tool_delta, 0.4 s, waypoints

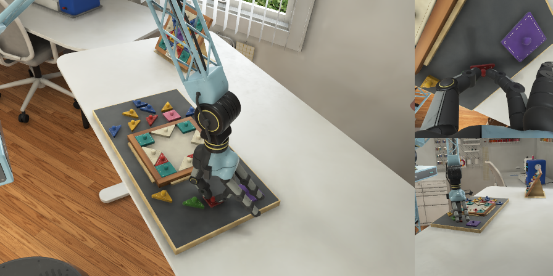R 80 765 657, 6 100 -2, 94 -6 -35, 8, tips 0 -18 176, 30 120 161, 0 14 179, -30 125 157. Base. Camera 822, 5 65 76, 100 -8 0

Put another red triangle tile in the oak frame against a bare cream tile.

R501500496500500500492t500502500i500498502m500495497r500494505 B500500500
